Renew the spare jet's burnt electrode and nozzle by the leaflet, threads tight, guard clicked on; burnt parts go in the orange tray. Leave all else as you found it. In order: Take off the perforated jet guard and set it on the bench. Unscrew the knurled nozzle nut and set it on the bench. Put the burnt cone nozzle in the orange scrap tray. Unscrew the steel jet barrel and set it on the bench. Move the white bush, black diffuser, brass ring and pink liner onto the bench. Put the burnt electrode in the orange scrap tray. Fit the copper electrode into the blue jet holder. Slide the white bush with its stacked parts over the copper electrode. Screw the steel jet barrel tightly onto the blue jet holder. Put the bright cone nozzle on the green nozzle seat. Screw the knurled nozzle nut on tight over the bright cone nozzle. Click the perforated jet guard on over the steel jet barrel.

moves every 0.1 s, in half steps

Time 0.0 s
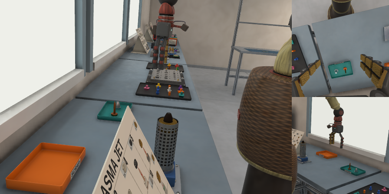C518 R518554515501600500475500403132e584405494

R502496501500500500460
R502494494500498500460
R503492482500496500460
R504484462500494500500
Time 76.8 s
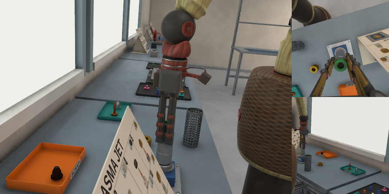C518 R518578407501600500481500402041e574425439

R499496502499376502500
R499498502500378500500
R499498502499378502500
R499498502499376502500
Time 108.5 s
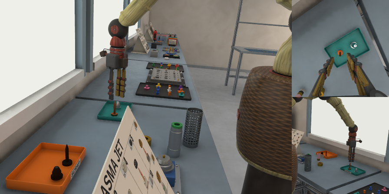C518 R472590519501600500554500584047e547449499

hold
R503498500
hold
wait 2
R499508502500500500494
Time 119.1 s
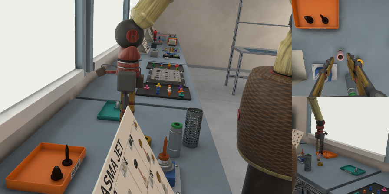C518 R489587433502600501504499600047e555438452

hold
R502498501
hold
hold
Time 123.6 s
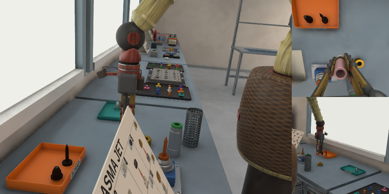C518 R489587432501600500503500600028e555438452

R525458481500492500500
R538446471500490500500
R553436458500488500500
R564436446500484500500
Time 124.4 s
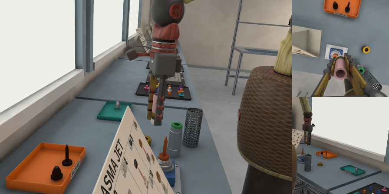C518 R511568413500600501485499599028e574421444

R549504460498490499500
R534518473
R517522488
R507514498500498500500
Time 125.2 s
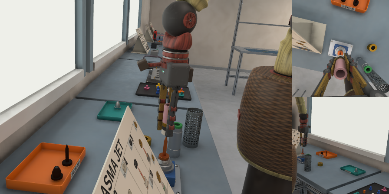C518 R518573407501600501480499598028e576422440

hold
R502500501
R502506501
R502514501
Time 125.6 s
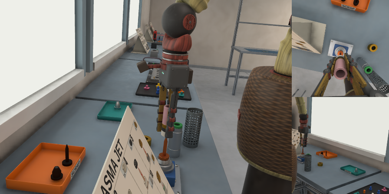C518 R518574407501600501480499598028e576423439

R502522501
R503530502
R503536502
R503538502
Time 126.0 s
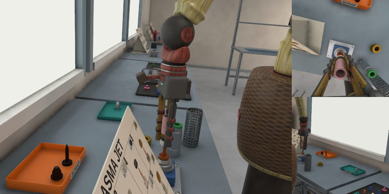C518 R518582407501600501480499598028e573427438

R502538501
R502530501
R503524502
R502512501
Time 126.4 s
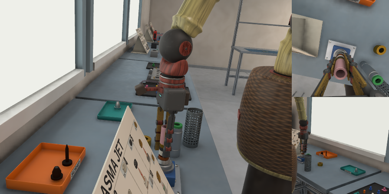C518 R518589407501600501480499598028e569432436

R503506502
hold
R502498501
hold
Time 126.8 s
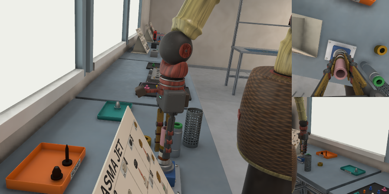C518 R518590407501600501480499598028e569433436

hold
R502496501
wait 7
R503496502500500500531
hold
hold
hold
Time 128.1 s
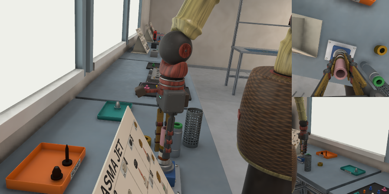C518 R518590407501600501480499598029e569433436

hold
hold
hold
hold
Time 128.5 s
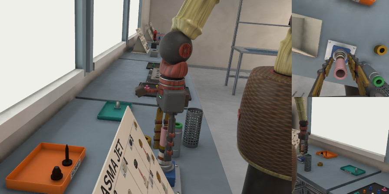C518 R518590407501600501480499598057e569433436

hold
hold
R502494501
R503486500
R503470500
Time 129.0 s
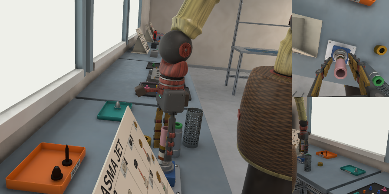C518 R518589407501600501480499598059e569432436

R504446501500502500500
R503424502500504500500
R502410501500506500500
R504410505500508500500
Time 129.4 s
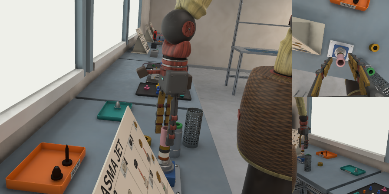C518 R518575407500600501482499598059e575423439

R508422516500510500500
R513442533500510500500
R522470563500512497500
R533494588500512497500
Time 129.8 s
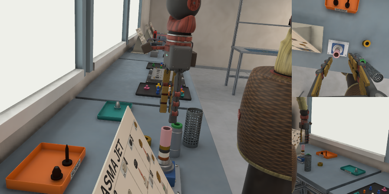C518 R520563414500600500490500600059e582415446

R537514602500512500500
R537526602502512501500
R535536593503510500500
R528540575503508500500
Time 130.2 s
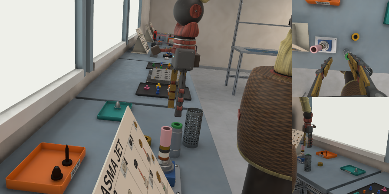C518 R528569435501600500499500600059e584413455

R520542553500506500500
R514540534500504500500
R509530517
R505516506502502501500
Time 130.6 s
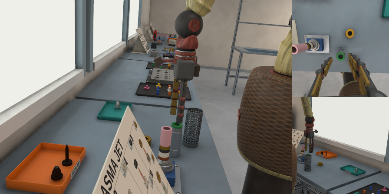C518 R530577442501600500502500600059e580417458

R502506501
hold
hold
R502498501500500500494
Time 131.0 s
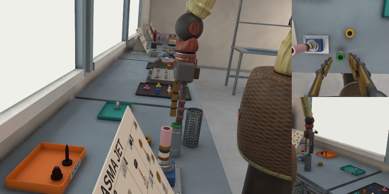C518 R530579442501600500502500600059e579417457

R502506501
R503518502
R503536502
R502550501
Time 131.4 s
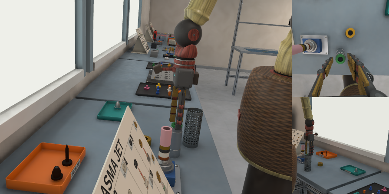C518 R530585443501600500502500600053e576421457

R502552501
R502544501
R505528504
R503514502
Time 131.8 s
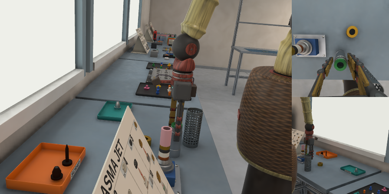C518 R530593443501600500502500600053e570428455

R502504501
R502500501
R502498501
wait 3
R503496500500500500460
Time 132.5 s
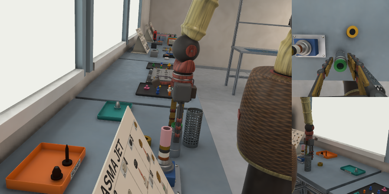C518 R530594443501600500502500600053e570428455

R502496501500500500460
R502496501500500500460
hold
hold
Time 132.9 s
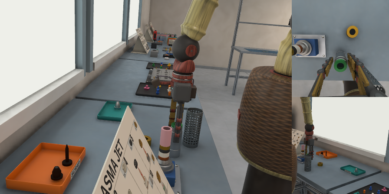C518 R530594443501600500502500600052e570428455

R503498502500500500460
R503498502500500500460
R502498501500500500490
R503496500500500500490
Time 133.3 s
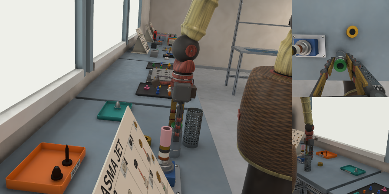C518 R530594443501600500502500600041e569428455

R503496500500500500490
R502490501
R503478502
R502458501
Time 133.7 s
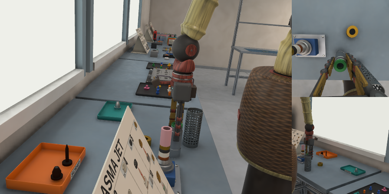C518 R530593443502600501502499600040e570428455

R502434501
R502428501
R503444502
R502468501500500500500
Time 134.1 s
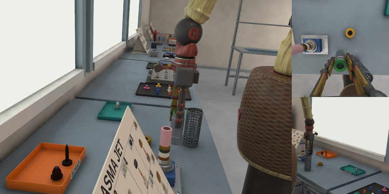C518 R531581443501600500502500600040e577419457

R500484500
hold
hold
hold
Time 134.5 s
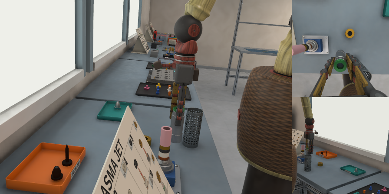C518 R530580443501600500502500600040e578418457

R503484500500498500500
R501472496500496500500
R497452488500492500500
R494434478500490500500
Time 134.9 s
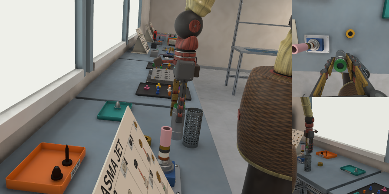C518 R530577442501600501500499600040e581416457

R489416466499486502500
R485410453499484502500
R481410443500484500500
R479416433500482500500
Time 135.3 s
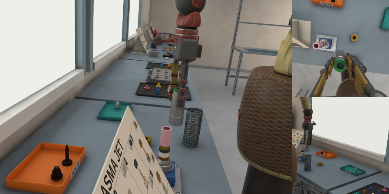C518 R527559432501600501489499599040e589408456

R475428425500482500500
R473440421498484499500
R474456422497486500500
R477474429499486502500
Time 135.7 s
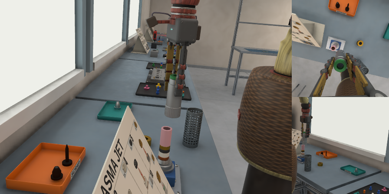C518 R521547415501600501477499597040e590407451

R483498447499490502500
R490514467497494500500
R497518485
R500510497
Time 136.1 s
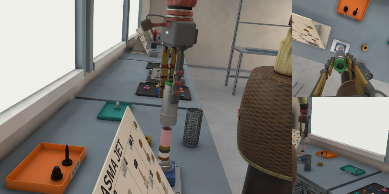C518 R518550407501600501472500596040e586410446

R503502502
hold
hold
hold
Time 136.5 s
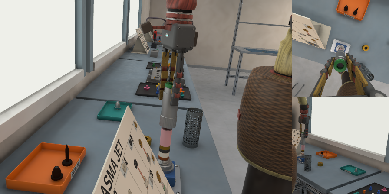C518 R518551407501600500472500596040e586411446

hold
hold
R503498502
R503502502
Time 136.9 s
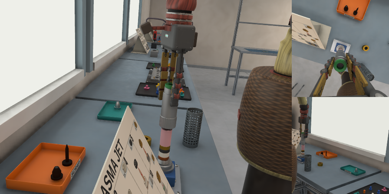C518 R518551407501600500472500596040e586411446

R503510502
R502516501
R502526501
R502532501
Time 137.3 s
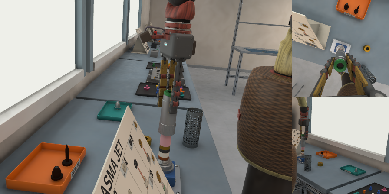C518 R518557407501600500472500596040e583413444

R503538502
R505542504
R503544502
R503544502
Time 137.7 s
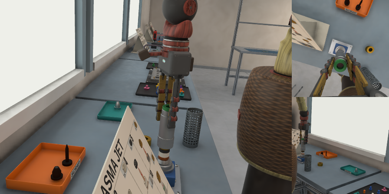C518 R518568407501600500472500596040e579418442

R502538501
R502532501
R503524502
R503518502
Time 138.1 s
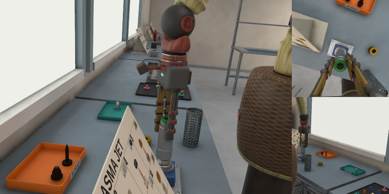C518 R518575407501600500472500596040e575423440

R503510502
R502502501
R503496502502500501500
R502496504
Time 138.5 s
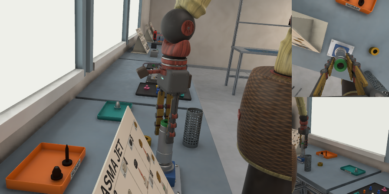C518 R518577407501600500472500596041e574425439

hold
hold
R502496504500550500500
R502496504500600500500
R500496503502620501500
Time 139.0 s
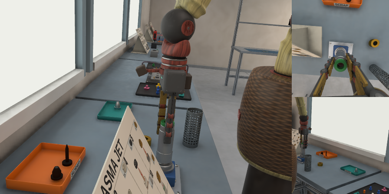C518 R518577407501600500506500600041e574425439

R502496501502622501500
R502496501500624500500
R502496501500624500500
R502496501500624500500
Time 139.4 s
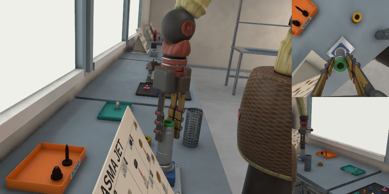C518 R518577407501600500582500558041e574425439

R502496501501624498500
R500496500500624500500
R500496500500622500500
R500496500500622500500
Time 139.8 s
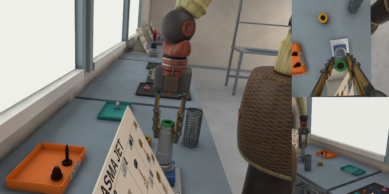C518 R518577407501600501596499472041e574425439

R500496500500624500500
R500496500499624502500
R497496500499624502500
R497496500500624503500
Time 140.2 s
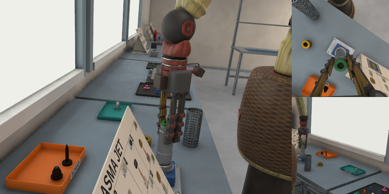C518 R518577407501600500539500408041e574425439

R497496500500624503500
R497496500500624503500
R499496502500624503500
R499496502500624503500
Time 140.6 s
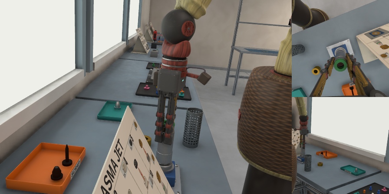C518 R518577407501600500452501413041e574425439

R498496503500624503500
R498496503502622501500
R498496503502622501500
R498494503502624501500
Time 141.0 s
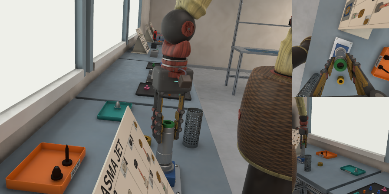C518 R518578407501600500402501483041e574425439

R498494503502624501500
R498494503502624501500
R499494504502616501500
R499494504500574503500
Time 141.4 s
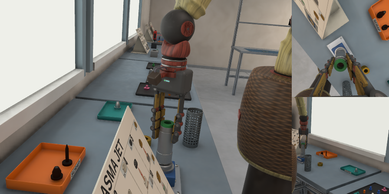C518 R518578407501600500424501565040e574425439

R500494503500528503500
hold
hold
R502494501500500500500
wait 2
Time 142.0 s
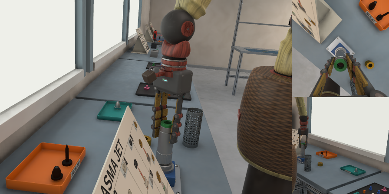C518 R518578407501600500433501574040e574425439

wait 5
R503494502500500500510
R503496502500500500509
hold
hold
hold
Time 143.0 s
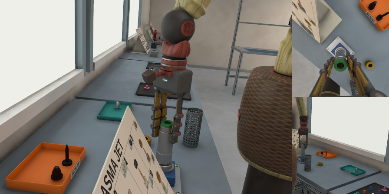C518 R518577407501600500433501574047e574425439

hold
hold
R502498501502468501500
R500498503502420501500
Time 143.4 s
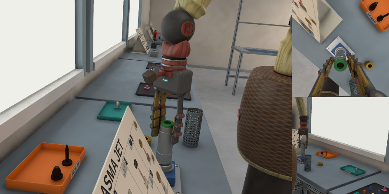C518 R518578407501600501427500568050e574425439

R502498501500390500500
R502496501500380500500
R503496502500378500500
R503496502498378499500
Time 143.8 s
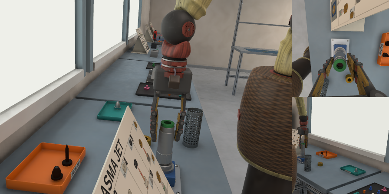C518 R518578407500600501400501490050e574425439

R503496502498378499500
R502496501500378500500
R502496501500378500500
R503496502500378500500
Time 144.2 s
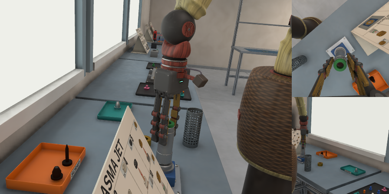C518 R518578407501600501446501416050e574425439

R503496502498378499500
R503496502498378499500
R502496501500378500500
R502496501499378502500
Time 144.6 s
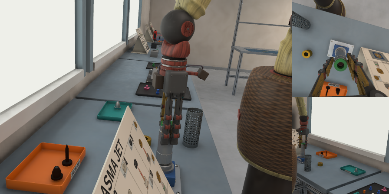C518 R518578407501600500532500405050e574425439

R503496500500378500500
R504496501500378500500
R504496501500378500500
R503496502500378500500
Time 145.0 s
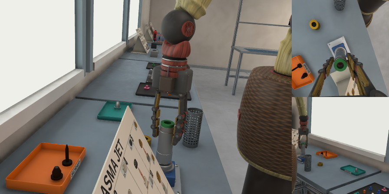C518 R518578407501600500589499455050e574425439

R502496501500378500500
R502496501500378500500
R502496501498378499500
R503496502498378499500
